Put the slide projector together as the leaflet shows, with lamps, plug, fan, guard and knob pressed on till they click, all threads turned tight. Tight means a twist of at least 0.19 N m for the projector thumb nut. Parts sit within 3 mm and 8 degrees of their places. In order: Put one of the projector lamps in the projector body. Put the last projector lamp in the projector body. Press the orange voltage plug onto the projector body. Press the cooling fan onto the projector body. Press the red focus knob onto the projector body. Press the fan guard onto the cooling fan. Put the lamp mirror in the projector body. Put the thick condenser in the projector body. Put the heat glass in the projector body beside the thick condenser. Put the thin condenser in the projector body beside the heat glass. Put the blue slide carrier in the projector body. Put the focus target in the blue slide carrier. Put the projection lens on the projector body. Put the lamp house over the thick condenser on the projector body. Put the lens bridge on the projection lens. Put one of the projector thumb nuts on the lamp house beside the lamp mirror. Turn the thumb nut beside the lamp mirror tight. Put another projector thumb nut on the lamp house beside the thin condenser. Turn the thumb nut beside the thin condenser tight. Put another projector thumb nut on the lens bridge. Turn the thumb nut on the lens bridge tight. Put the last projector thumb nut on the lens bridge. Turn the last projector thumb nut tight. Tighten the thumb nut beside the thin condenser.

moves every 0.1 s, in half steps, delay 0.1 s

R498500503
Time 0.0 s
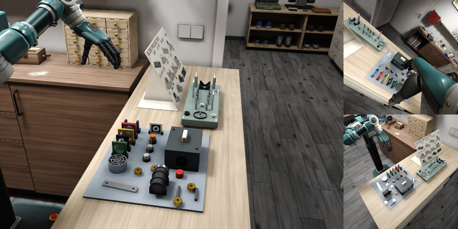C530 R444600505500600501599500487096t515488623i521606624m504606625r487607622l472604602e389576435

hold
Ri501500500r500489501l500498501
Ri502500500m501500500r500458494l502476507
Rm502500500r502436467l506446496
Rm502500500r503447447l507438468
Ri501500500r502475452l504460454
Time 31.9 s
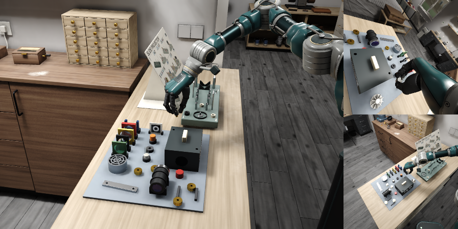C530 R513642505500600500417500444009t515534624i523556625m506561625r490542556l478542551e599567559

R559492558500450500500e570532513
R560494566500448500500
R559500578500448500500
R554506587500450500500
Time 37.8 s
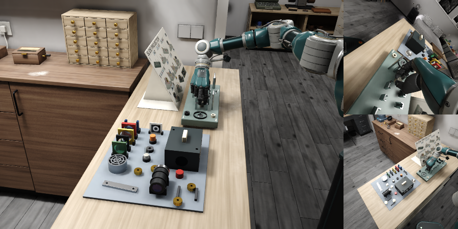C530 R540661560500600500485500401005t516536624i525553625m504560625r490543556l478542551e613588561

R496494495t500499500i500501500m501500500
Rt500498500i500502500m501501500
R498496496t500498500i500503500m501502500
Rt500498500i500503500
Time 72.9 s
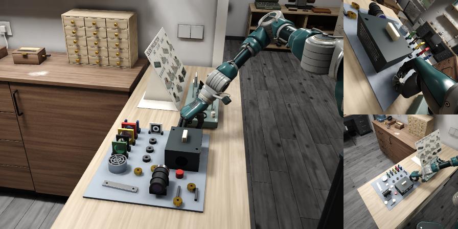C530 R524672509500600500407500464024t514527623i523567625m506565624r490541562l479540556e604581561

Rt504528490i499484495m499487495r500500497l501501498
Rt504529490i499483495m499485495l500500498
Rr500501497l500500498
R501492498t504530489l500500498
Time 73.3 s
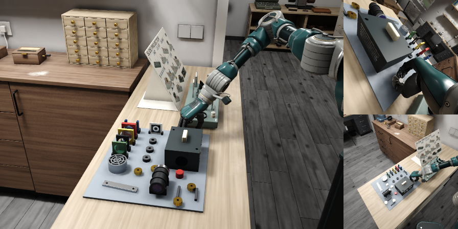C530 R524671509500600500407500464023t514527624i524566625m508564625r490541558l479540553e604581561

R501478498t504532488i498482494m498484493r500501498l500501498
R499468504500494500500
R498464516501484498500r499501498e486440495
R493466525501478498500
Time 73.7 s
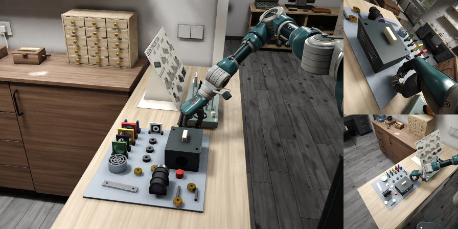C530 R524665512501600500410501457023t514527624i524565625m507564625r490542556l478541551e604574560

R492472527500478500500e479430489
R489476527500480503500e490464493
R491476528502480501500e519508505
R493472532502472501500e534544511
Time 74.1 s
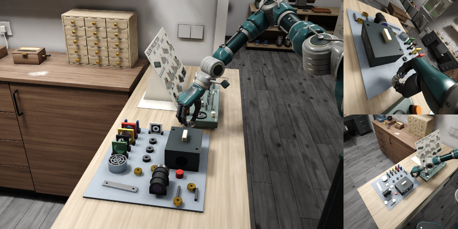C530 R522659518500600501418501443023t514527624i524565625m507564625r490542556l478541551e603565559

R496468538500466500500e539560512
R501466538500462500500
R506470535500462500500
R510472533500462500500
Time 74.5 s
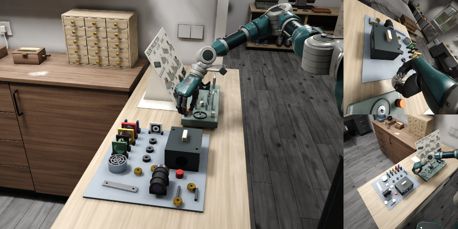C530 R522653527500600500436500423023t514527624i524565625m507564625r490542556l478541551e610576561

R517476531500464500500
R525482529500464500500
R532486527502462501500
R537488524502462501500
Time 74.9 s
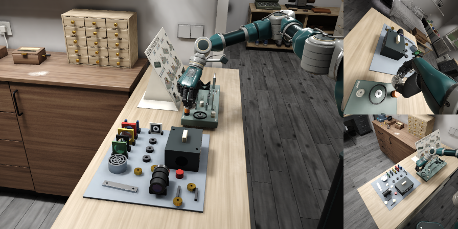C530 R527649533499600500456499410023t514527624i524565625m507564625r490542556l478541551e613580561

R540492523500464500500
R540498520501468498500
R535506517501472498500
R523524510501480498500
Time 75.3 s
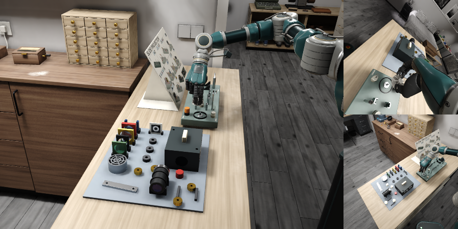C530 R536649538499600500481500402023t514527624i524565625m507564625r490542556l478541551e615581561

R512538504501488498500
R503534500
R501520498
R500510497
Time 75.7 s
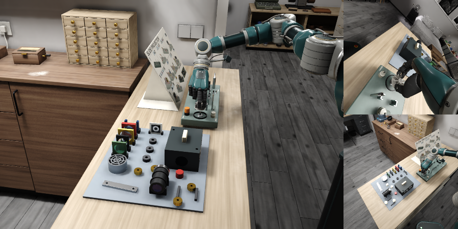C530 R536655539500600500485500401023t514527624i524565625m507564625r490542556l478541551e613583561

hold
hold
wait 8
R504508495
R506516492
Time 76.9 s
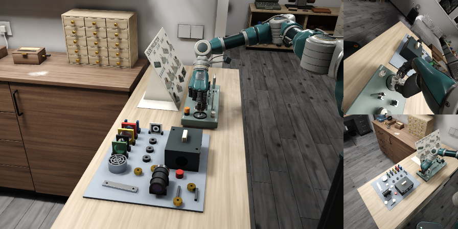C530 R536656539500600500485500401023t514527624i524565625m507564625r490542556l478541551e613583561

R505518494
R500514497
R500510497
hold
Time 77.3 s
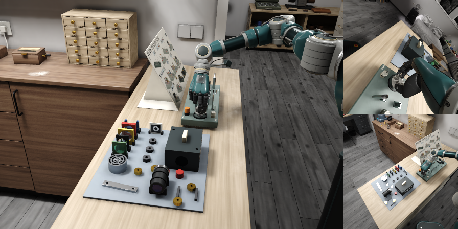C530 R537660538500600500485500401023t514527624i524565625m507564625r490542556l478541551e613584561

hold
hold
R501504498
R501508498
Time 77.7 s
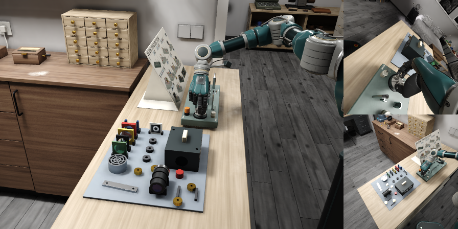C530 R537660538500600500485500401023t514527624i524565625m507564625r490542556l478541551e613584561

R501508498
R501508498
R501512498
R501514498
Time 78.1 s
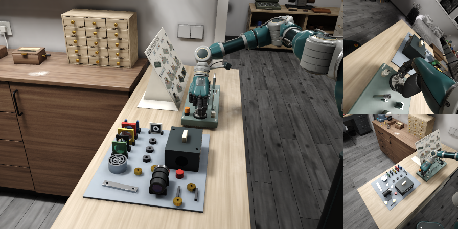C530 R537662538500600500485500401023t514526624i524565625m507563624r490542556l478541551e612585561

R501518498
R501524498
hold
hold
